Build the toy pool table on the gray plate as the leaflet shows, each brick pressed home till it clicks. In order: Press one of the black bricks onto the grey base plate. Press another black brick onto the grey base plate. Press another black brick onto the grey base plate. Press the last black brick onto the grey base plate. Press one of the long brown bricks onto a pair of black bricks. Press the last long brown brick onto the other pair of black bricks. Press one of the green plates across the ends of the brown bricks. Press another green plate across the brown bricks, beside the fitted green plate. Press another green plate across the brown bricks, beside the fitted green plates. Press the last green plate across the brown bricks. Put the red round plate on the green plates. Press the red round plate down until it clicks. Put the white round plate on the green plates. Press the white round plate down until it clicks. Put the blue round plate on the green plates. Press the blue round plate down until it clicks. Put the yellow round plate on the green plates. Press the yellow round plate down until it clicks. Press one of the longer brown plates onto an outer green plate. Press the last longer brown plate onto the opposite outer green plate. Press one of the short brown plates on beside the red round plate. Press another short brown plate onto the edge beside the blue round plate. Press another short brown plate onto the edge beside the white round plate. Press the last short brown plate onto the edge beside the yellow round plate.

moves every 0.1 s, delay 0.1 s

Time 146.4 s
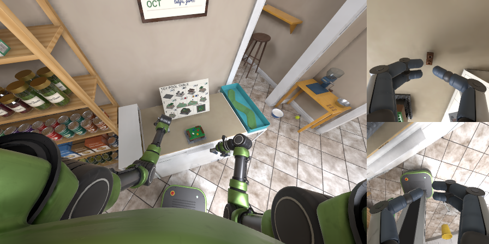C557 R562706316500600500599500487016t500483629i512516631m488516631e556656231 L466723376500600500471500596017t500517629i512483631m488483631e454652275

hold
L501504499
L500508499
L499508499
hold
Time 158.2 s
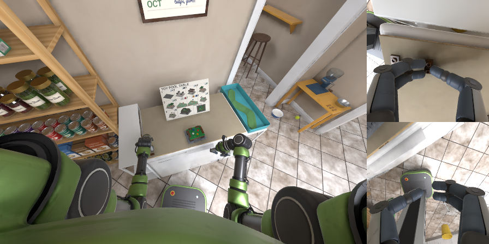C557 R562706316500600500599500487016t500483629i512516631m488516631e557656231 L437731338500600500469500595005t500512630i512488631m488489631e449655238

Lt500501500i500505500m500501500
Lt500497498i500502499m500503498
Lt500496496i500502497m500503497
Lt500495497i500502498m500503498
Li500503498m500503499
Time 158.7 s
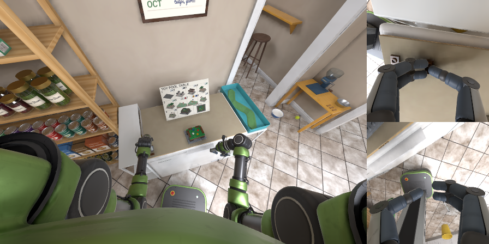C557 R562706316500600500599500487016t500483629i512516631m488516631e557656231 L437731339500600500469500595000t500509629i512492631m488492630e449655238

Lt500498500i500502500m500501500
Lt500501500i500501500m500499500
Lt500502500i500499500m500498500
Lt500504500i500497500m500497500
Lt500507500i500492500m500493500
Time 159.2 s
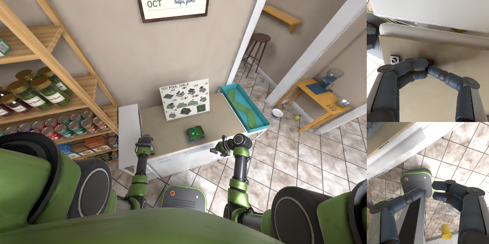C557 R562706316500600500599500487016t500483629i512516631m488516631e557656231 L437731338500600500469500595001t500509629i512492631m488492630e449655238

Lm500493500
Lt500504501
hold
hold
L501499499
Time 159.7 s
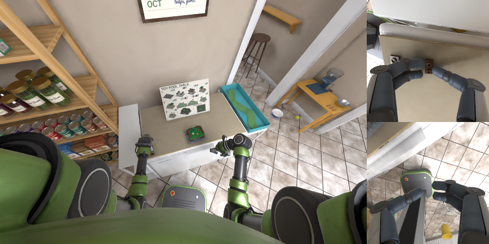C557 R562706316500600500599500487016t500483629i512516631m488516631e557656231 L437731338500600500468500595015t500517630i512484631m488484630e449655238

hold
L501500498
hold
Lt500495500i500505500m500505501
L500500499
Lt500495500i500505500m500505500
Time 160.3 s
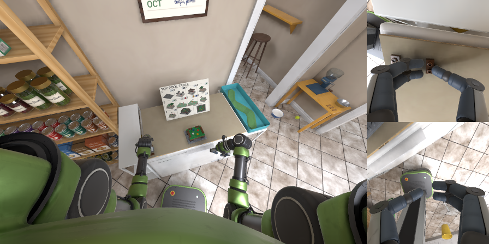C557 R562706316500600500599500487016t500483629i512516631m488516631e557656231 L437731338500600500468500595011t500514630i512486631m488486631e449655238

Lt500495500i500505500m500506500
Lt500495500i500505500m500506500
Lt500497500i500505500m500506500
Lt500497497i500502498m500503498
Lt500493494i500504496m500505496
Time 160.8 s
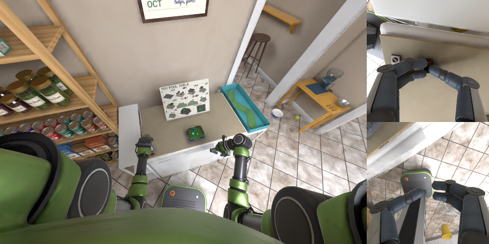C557 R562706317500600500599500487016t500483629i512516631m488516631e556656231 L437731338500600500469500595003t500511631i512491632m488491632e449655238

Lt500489491i500507495m500507494
Lt500488492m500508495
hold
hold
L504490500
L511480501
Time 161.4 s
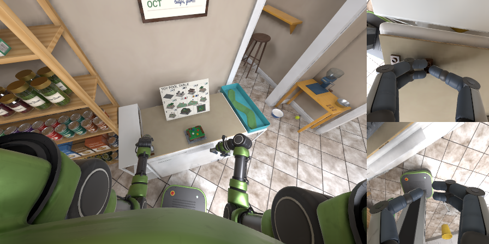C557 R562706316500600500599500487016t500483629i512516631m488516631e557656231 L437731338500600500468500595003t500511630i512490630m488491631e449655238

L528474504
L545474507
L561477510
L570480512501500500500
L575484513
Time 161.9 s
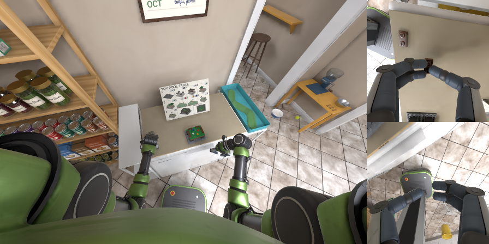C557 R562706316500600500599500487016t500483629i512516631m488516631e557656231 L450723341499600500469500595003t500511630i512490630m488491631e447655239

L576486512
L577488512
L577489512501500500500
L577490512
L577492512
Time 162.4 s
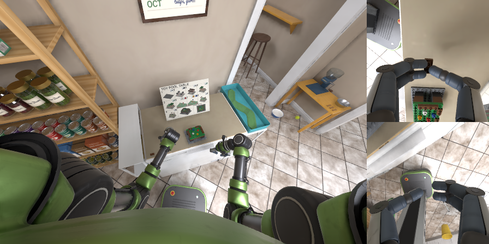C557 R562706316500600500599500487016t500483629i512516631m488516631e557656231 L482717346499600501469498595003t500511630i512491630m488491631e449656252

L575493512501500499500
L570494511
L561495510502500500500
L551498508
L536503505502501500500
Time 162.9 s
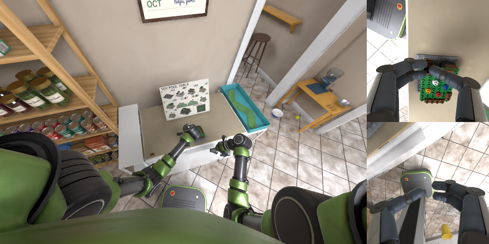C557 R562706316500600500599500487016t500483629i512516631m488516631e556656231 L512714352498600503468497595003t500511630i512491630m488491631e463653267

L522508503
L510509501
L503508500
L500506499
hold
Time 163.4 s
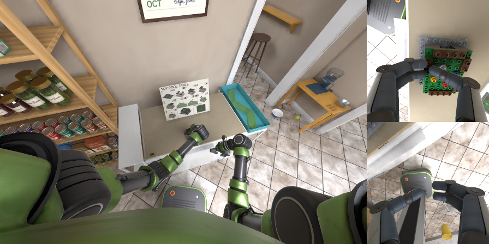C557 R562706316500600500599500487016t500483629i512516631m488516631e556656231 L522717353498600504469495595003t500511630i512491630m488491631e469651272

hold
hold
L498499499500498500500
L498498499
L498499499500498500500
L499500499
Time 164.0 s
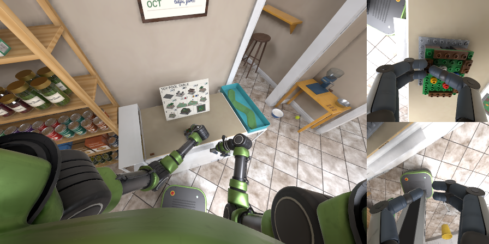C557 R562706316500600500599500487016t500483629i512516631m488516631e556656231 L522718353498600504468495595003t500511630i512491630m488491631e469651272

L499502499
L499503499
L499506499
L499510499
Lt500488492i500506498
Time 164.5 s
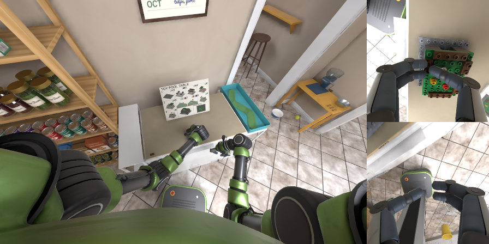C557 R562706316500600500599500487016t500483629i512516631m488516631e556656231 L522718354498600505467495594003t500511630i512491630m488491631e470651272

L499507499
hold
hold
L499504499t500491494i500505498m500506497
L499501499t500497498i500502499m500502499
L499500499t500501500i500499500m500499500
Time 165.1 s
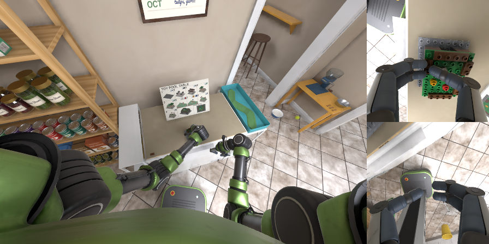C557 R562706317500600500599500487016t500483629i512516631m488516631e556656232 L522719354498600505467495594003t500510630i512490630m488490630e470651273

L498498499t500502500i500498500m500498500
L491493496t500504500i500496500m500496500
L482489492t500505500i500495500m500495500
L465489486t500505500
L450492480i500497501m500497501
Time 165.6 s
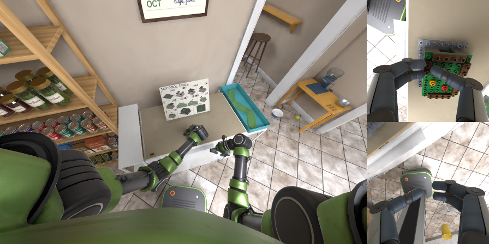C557 R562706316500600500599500487016t500483629i512516631m488516631e556656231 L519717353498600505467495594010t500514629i512487630m488487630e467651270

L437496475499501500500m500498501
L429498473
L426500471498502499500i500499500
L425501471
L426502471
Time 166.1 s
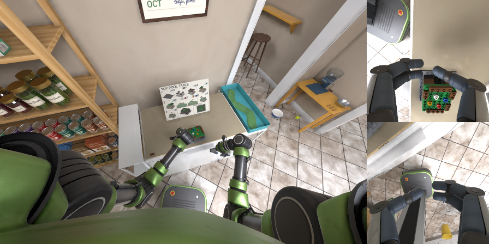C557 R562706316500600500599500487016t500483629i512516631m488516631e556656231 L495715343499600503468496595016t500517629i512484631m488484631e451656254

L426504471499501500500
L426506470
L427508471499501500500
L432510472499501501500
L438511475499501501500
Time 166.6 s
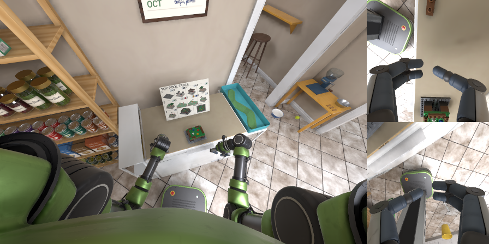C557 R562706316500600500599500487016t500483629i512516631m488516631e557656231 L464717331500600501470499595016t500517629i512484631m488484631e443654232

L449514479499501501500
L460515484
L474516490
L486515494
L494511497
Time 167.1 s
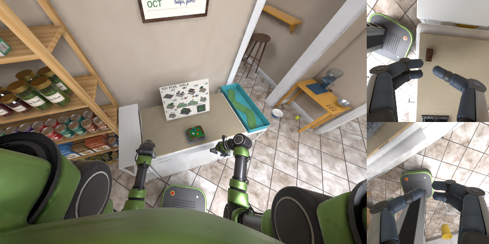C557 R562706317500600500599500487016t500483629i512516631m488516631e557656231 L443723324500600500471500596016t500517629i512484631m488484631e449652222

L498505498500500500500
hold
hold
hold
L499504499500502500500
L498508500500503500500
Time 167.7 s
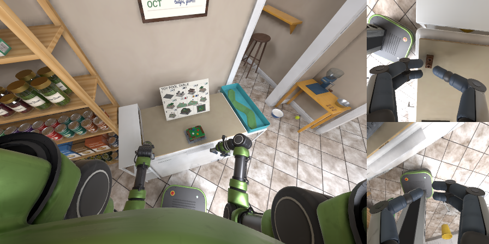C557 R562706317500600500599500487016t500483629i512516631m488516631e557656231 L441726323500600500471500596016t500517629i512484631m488484631e449652222

L498511500500503500500
L500512500t500496500i500504500m500504500
L500510499t500495500i500505500m500505500
L500507499t500495500i500505500m500505500
Lt500495500i500505500m500505500
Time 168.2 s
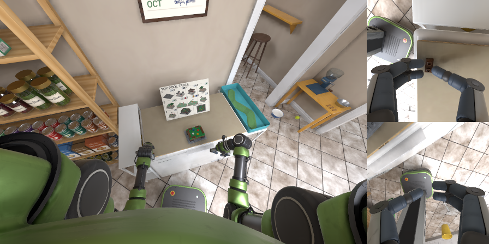C557 R562706316500600500599500487016t500483629i512516631m488516631e557656231 L441730323500600500474500597011t500514629i512486631m488487631e450652223

Lt500495500i500505500m500505500
Lt500501500i500505500m500505500
L500500499t500501500i500505500m500501500
Lt500496497i500502498m500503498
Lt500494497
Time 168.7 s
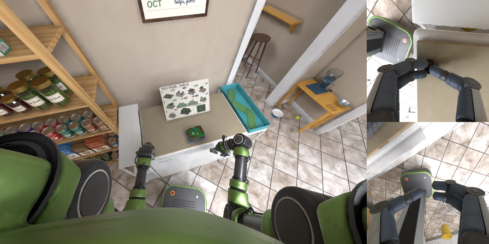C557 R562706317500600500599500487016t500483629i512516631m488516631e556656231 L441731323500600500474500597003t500512630i512492631m488492631e450652223

Li500501498m500503498
Li500503498
R500502498 L502494500t500496498i500504498m500503498
R501507498 L506484501m500504498
R502509497 L518476506t500495498i500505498
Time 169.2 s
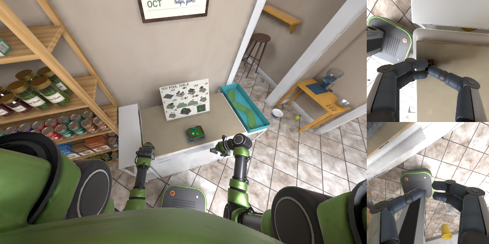C557 R562706316500600500599500487016t500483629i512516631m488516631e557656231 L441731323500600500474500597000t500509628i512492630m488493630e450652223

L535473512t500494497
L552474518501500500500t500493496i500505497m500504497
L564478523t500492495i500506497m500505497
L571482525
L574485526501499500500m500506497
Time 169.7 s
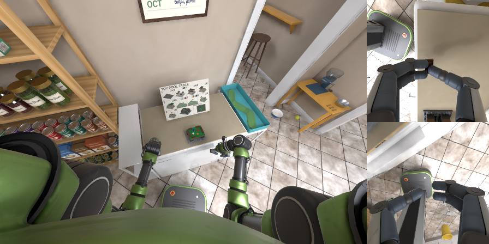C557 R563709316500600500599500487016t500483629i512516631m488516631e556656231 L456721329499600500474499597000t500509629i512492630m488493630e444653228

L575487526t500491494i500507496
L575489526501499500500t500490494m500507496
L576490526
L576491525501499500500
L575492526501498500500
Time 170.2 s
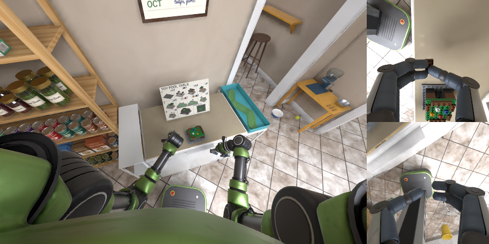C557 R563709316500600500599500487016t500483629i512516631m488516631e556656231 L487716340499600502473498596000t500509629i512492630m488493630e448656249

L575494526
L574495526501498499500
L571496525501498499500
L565497523502497500500
L556499519502497500500
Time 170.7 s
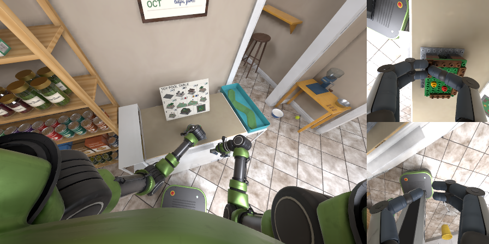C557 R563709316500600500599500487016t500483629i512516631m488516631e556656230 L519714352498600503471497596000t500509629i512492630m488493630e467652270

L542502514
L527505509501498499500
L514507504
L506508501
L501507500
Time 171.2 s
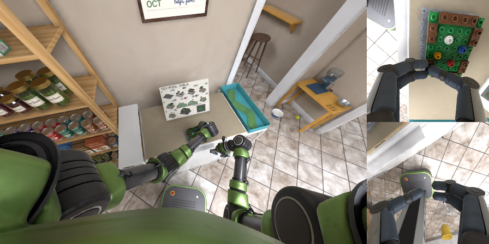C557 R562709316500600500599500487016t500483629i512516631m488516631e556656230 L536716358498600504467495594000t500509629i512492630m488493630e481644280

hold
hold
hold
hold
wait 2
R498499500
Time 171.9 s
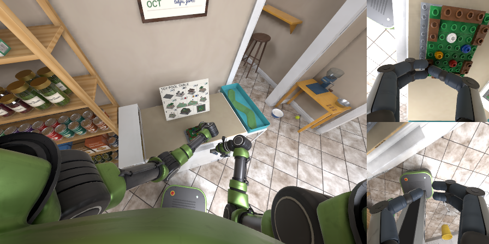C557 R563709316500600500599500487016t500483629i512516631m488516631e556656230 L537717358498600505467495594000t500509629i512492630m488493630e482644281

Lt500490493
hold
hold
L499499500500503500500
L499498500500505500500
L499498500500505500500
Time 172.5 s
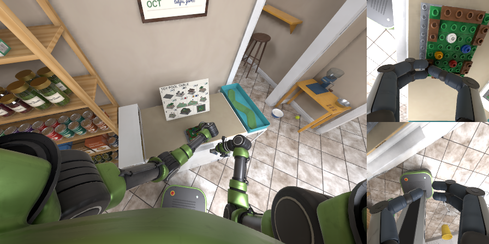C557 R562709316500600500599500487016t500483629i512516631m488516631e556656230 L537717358498600505468495595000t500509629i512492630m488493630e481644281

L499499500
L499500500
L499502499
L500505499
L499509499
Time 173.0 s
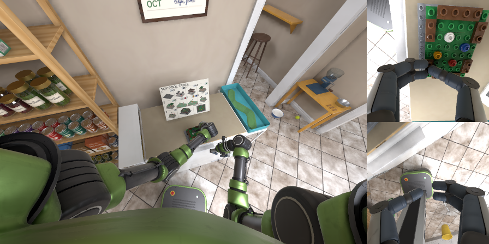C557 R562709316500600500599500487016t500483629i512516631m488516631e556656230 L536718358498600505472495596000t500509629i512492630m488493630e481644281

hold
hold
L499505499
hold
hold
L499503499t500495497i500504499m500504499
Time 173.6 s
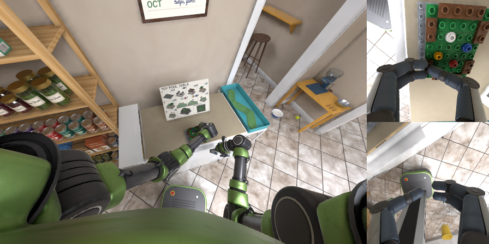C557 R562709316500600500599500487016t500483629i512516631m488516631e556656231 L537719359498600505472495596000t500508628i512491630m488492630e481644282

L499501499t500500501i500501500m500501500
L499500499t500502500i500499500m500499500
L499497499t500503500i500497500m500497500
L499486498t500505500i500495500m500495500
L497471496t500506500i500494500m500493500
L489455489t500505501
